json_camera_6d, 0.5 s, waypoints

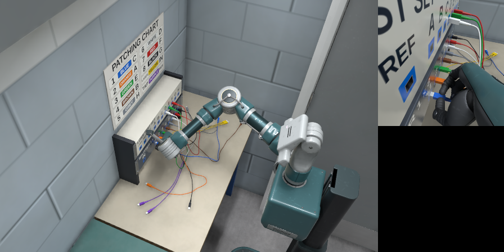R -139 88 1628, -48 38 79, 44 -67 59, 0, tips 18 36 106, 19 57 109, 6 45 63, -10 43 56, -22 42 51. Base. Camera 1345, 4 -69 -72
{"arm": {"position": [-0.139, 0.088, 1.628], "rotation": [-0.760, -0.632, -0.151, 0.442, -0.674, 0.592], "gripper": 0.000, "thumb": [0.018, 0.036, 0.106], "index": [0.019, 0.057, 0.109], "middle": [0.006, 0.045, 0.063], "ring": [-0.010, 0.043, 0.056], "little": [-0.022, 0.042, 0.051]}, "base": [0.000, 0.000, 0.000]}

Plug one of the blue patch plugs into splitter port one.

{"arm": {"position": [-0.144, 0.087, 1.629], "rotation": [-0.750, -0.648, -0.131, 0.470, -0.662, 0.584], "gripper": 0.000, "thumb": [0.022, 0.058, 0.092], "index": [0.023, 0.036, 0.094], "middle": [0.006, 0.045, 0.063], "ring": [-0.011, 0.043, 0.056], "little": [-0.021, 0.041, 0.051]}, "base": [0.000, 0.000, 0.000]}
